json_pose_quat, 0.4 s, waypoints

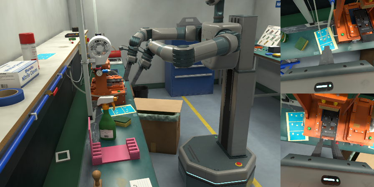R 686 -52 149, 30 1 -95, 2 -100 0, 35. L 652 152 173, 50 0 -86, 0 -100 0, 0. Base. Camera 780 1654 632, -11 -94 -33, -99 13 -3
{"right": {"position": [0.686, -0.052, 0.149], "rotation": [0.002, -0.988, -0.008, -0.154], "gripper": 0.035}, "left": {"position": [0.652, 0.152, 0.173], "rotation": [0.001, 0.965, -0.002, 0.260], "gripper": 0.000}, "base": [0.000, 0.000, 0.000]}

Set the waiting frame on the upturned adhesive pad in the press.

{"right": {"position": [0.699, -0.038, 0.149], "rotation": [-0.001, -0.988, -0.009, -0.157], "gripper": 0.042}, "left": {"position": [0.651, 0.153, 0.172], "rotation": [0.002, 0.966, -0.003, 0.258]}}
